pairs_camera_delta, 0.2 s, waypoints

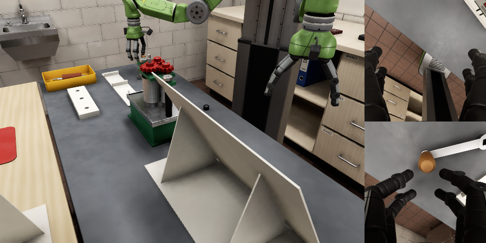R -223 -321 1346, 1 86 52, -29 50 -82, 38, tips 18 -25 146, 18 29 146, -18 23 147, -18 -24 146. L 286 -70 658, 1 85 52, -93 -19 32, 126, tips 18 74 147, 18 -74 147, -18 -74 147, -18 74 147. Base. Camera 1345, -1 -85 -52

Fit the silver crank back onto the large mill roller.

R: position x=+0 y=+0 z=+0 grip=-3 index index_x=+0 index_y=-4 index_z=+0 middle middle_x=+0 middle_y=+2 middle_z=+0 ring ring_x=+0 ring_y=-1 ring_z=+0 | L: position x=+0 y=+0 z=+0
